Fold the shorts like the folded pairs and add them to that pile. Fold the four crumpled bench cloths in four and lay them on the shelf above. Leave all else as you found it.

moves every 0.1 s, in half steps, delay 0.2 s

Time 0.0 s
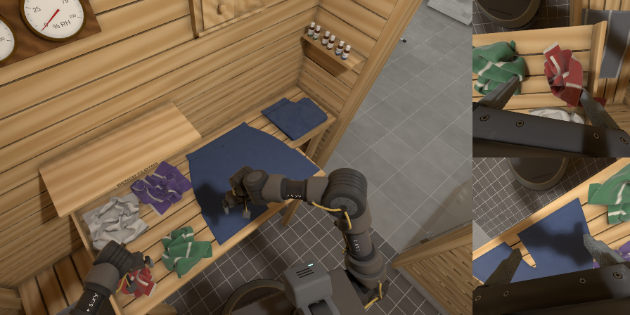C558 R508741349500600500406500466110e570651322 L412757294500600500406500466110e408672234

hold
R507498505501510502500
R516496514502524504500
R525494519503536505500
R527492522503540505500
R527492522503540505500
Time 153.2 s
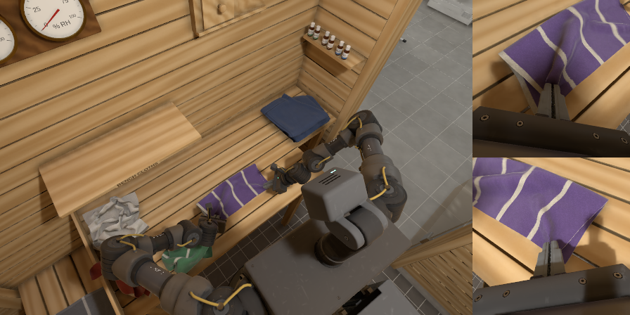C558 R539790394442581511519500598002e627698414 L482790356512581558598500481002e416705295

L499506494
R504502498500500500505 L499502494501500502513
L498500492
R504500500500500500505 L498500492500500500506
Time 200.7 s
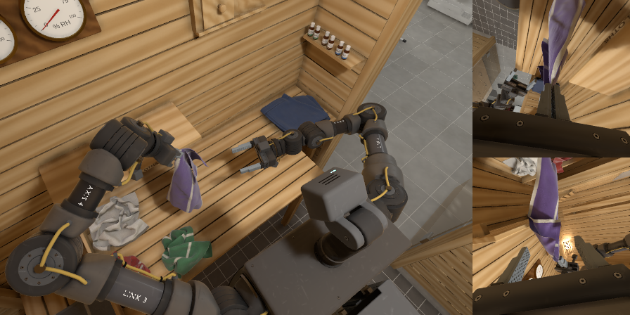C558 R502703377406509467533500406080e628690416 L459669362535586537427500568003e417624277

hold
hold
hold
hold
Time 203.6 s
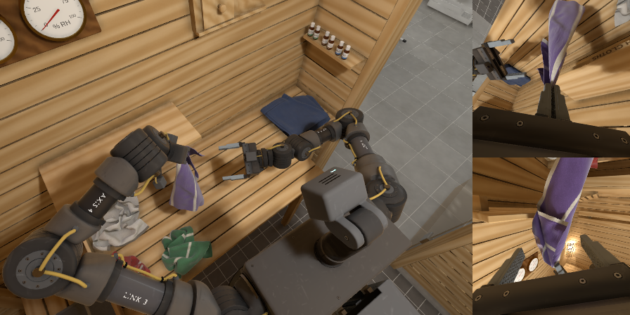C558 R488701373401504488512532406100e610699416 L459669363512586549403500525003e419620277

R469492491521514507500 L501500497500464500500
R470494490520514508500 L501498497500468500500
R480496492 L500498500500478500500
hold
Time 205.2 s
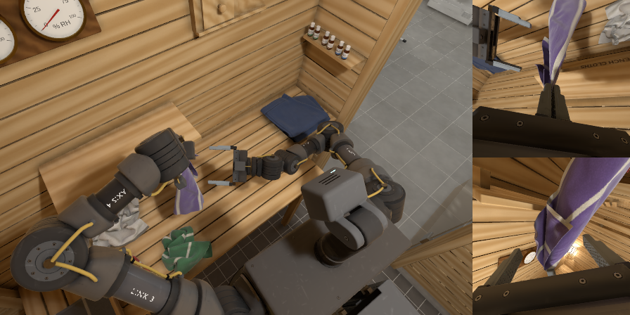C558 R478699370400497502497551414108e597711412 L459668362496586550400500491003e425613278

hold
hold
hold
hold
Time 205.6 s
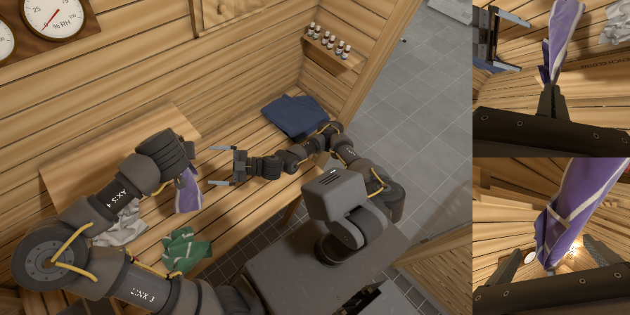C558 R478699370400497502497551414108e597711412 L459669362496586550400500491003e425613278

hold
hold
hold
hold
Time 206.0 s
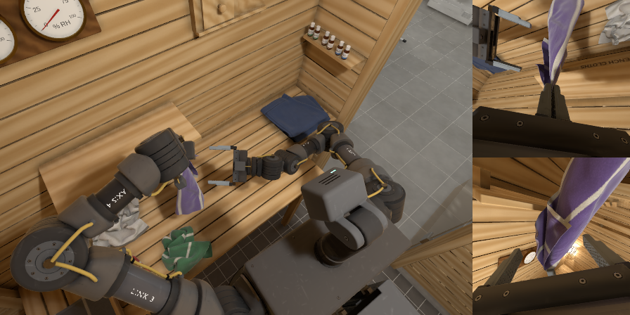C558 R478699370400497502497551414108e597711412 L459669362496586550400500491003e425613278

hold
hold
hold
hold
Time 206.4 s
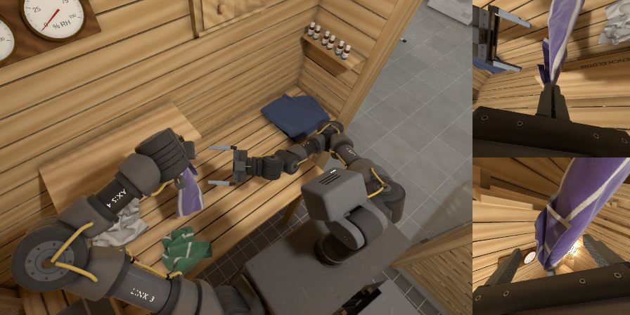C558 R478699370400497502497551414108e597711412 L459669362496586550400500491003e425613278

hold
hold
R484500499e484490504
R466502499e469492500
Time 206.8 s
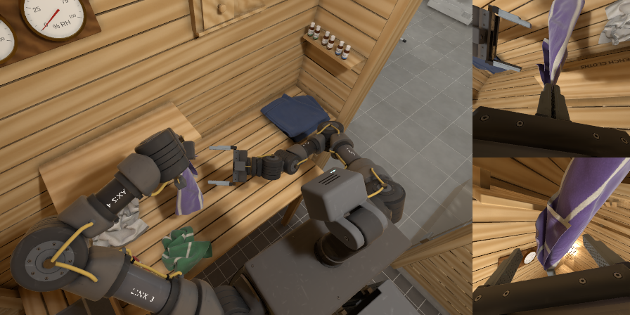C558 R478699370400497502497551414108e597711412 L459669362496586550400500491003e425613278

R454502498
R454502498
R456500497
R457500499
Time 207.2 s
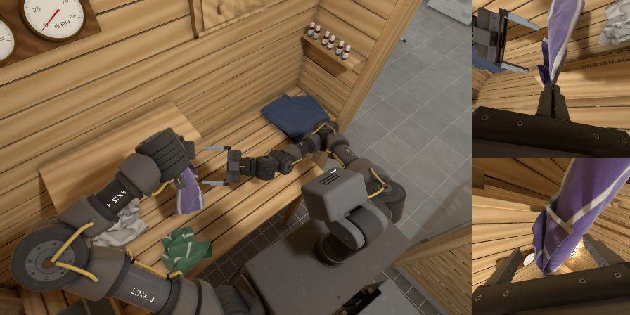C558 R472699370400497502497551414108e592710412 L459668362496586550400500491003e425613278

R457500499
R460500500
R475502499
hold
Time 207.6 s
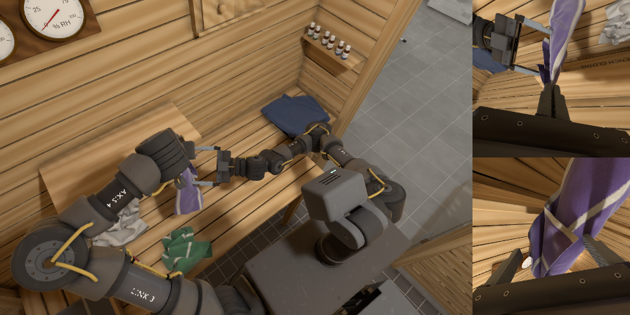C558 R463699370400497502497551414108e584710410 L459668362496586550400500491003e425613278

R499500498
R502498499500498500487
hold
R501498502
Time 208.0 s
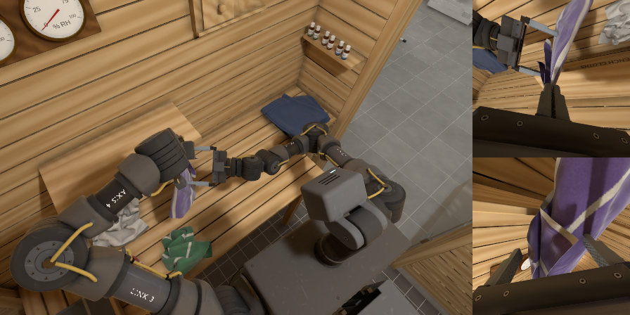C558 R461700370400497502497551414108e581710409 L459669362496586550400500491003e425613278

hold
hold
hold
R501500502500500500486
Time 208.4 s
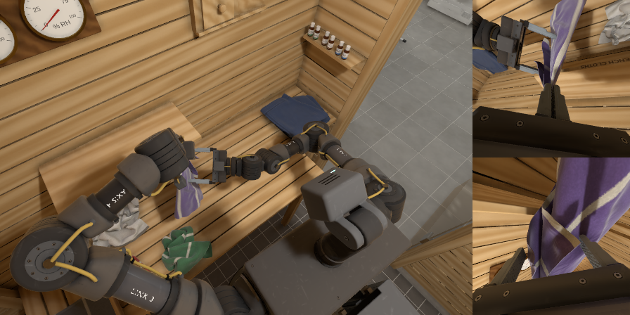C558 R461699370400497501498551414095e582709410 L458669362496586550400500491003e425613278

hold
hold
R500498500
R500498500500500500490
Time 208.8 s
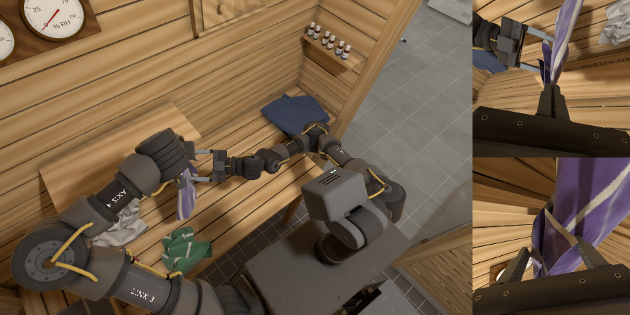C558 R461700371400497501498551414081e582709410 L459668362496586550400500491003e425613278

R501498502500500500490
R501500502500500500490
R501498502500500500483
hold
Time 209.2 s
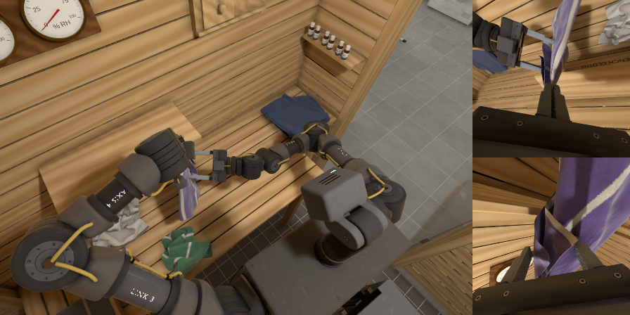C558 R461699371400497501498551414071e582709410 L459669362496586550400500491003e425613278

hold
R500500500
R500500500500500500490
R501500502500500500490
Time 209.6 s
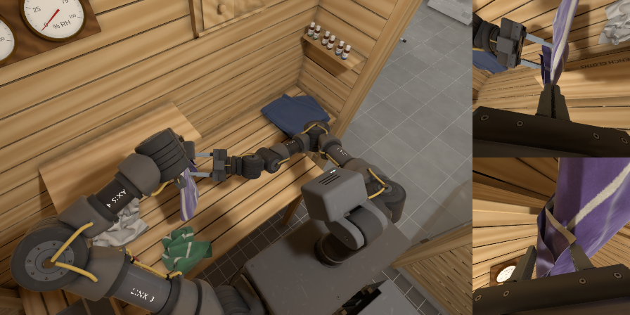C558 R461699371400497501498551414054e582709410 L459669362496586550400500491003e425613278

R501500502500500500496
hold
hold
hold
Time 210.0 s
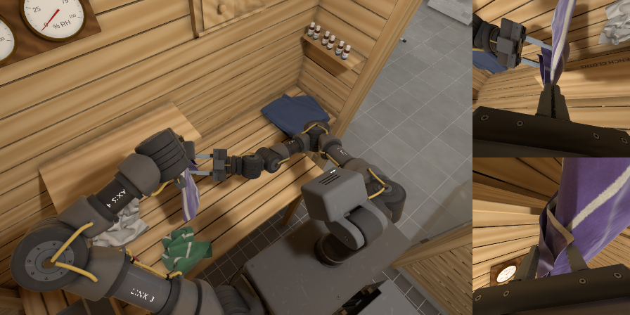C558 R461699371400497501498551414044e582709410 L459669362496586550400500491003e425613278

hold
hold
R500498500500500500490
R500498500500500500490
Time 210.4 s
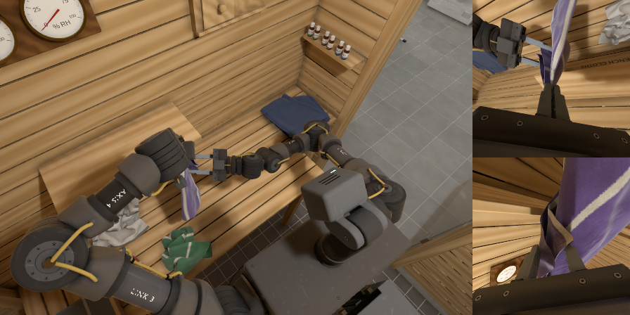C558 R461699371400497501498551414040e582708410 L459669362496586550400500491003e425613278

R501498502500500500496
hold
hold
hold
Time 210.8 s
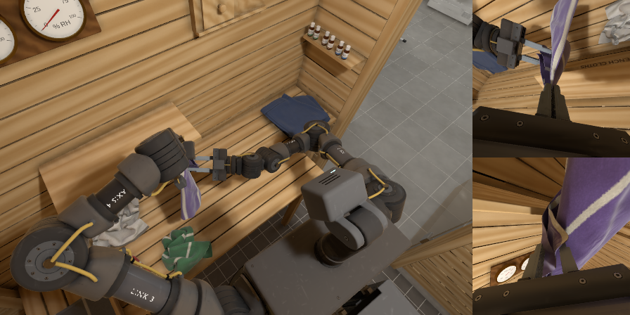C558 R461699371400497501498551414026e582708410 L459669362496586550400500491003e425613278

R500500500500500500490
R500500500500500500490
R500498500500500500492
R501498502500500500492
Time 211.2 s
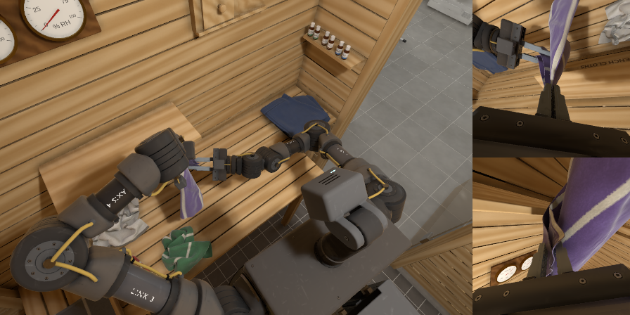C558 R461699372400497501498551414016e582708410 L459669362496586550400500491003e425613278

R501498502500502500495
hold
hold
hold
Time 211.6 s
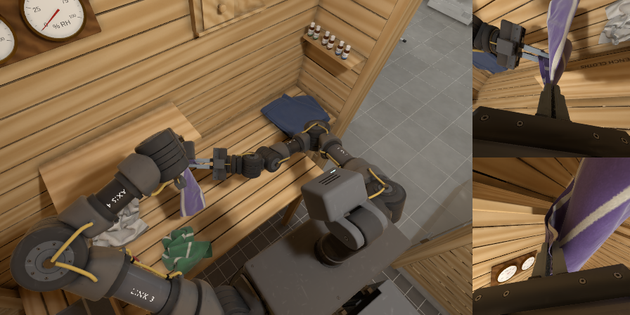C558 R461699372400497501497551414006e582708410 L459669362496586550400500491003e425613278

hold
R500500500
hold
hold
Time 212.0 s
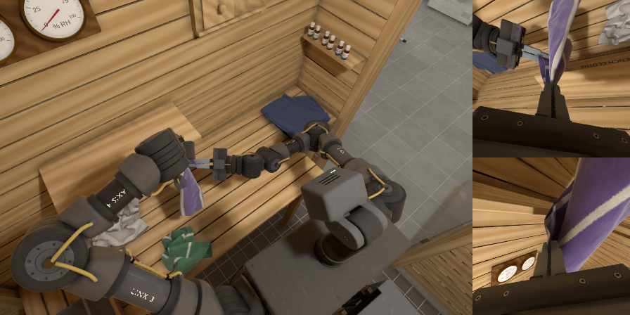C558 R461699372400497502497551414003e582708410 L459669362496586550400500491003e425613278

hold
hold
hold
hold
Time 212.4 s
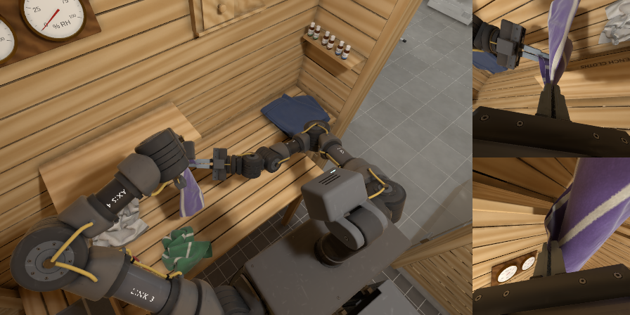C558 R461699372400497502497551414003e582708410 L459669362496586550400500491003e425613278

hold
hold
hold
hold
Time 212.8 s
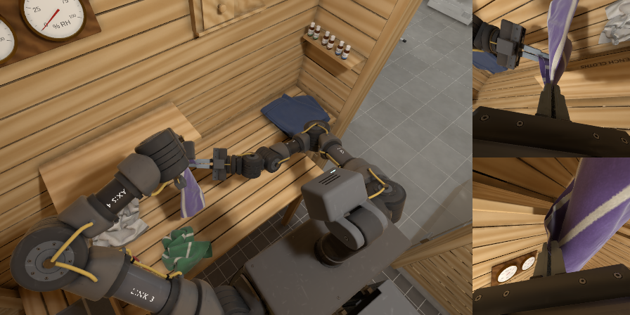C558 R461699372400497502497551414003e582708410 L459669362496586550400500491003e425613278

hold
hold
hold
hold
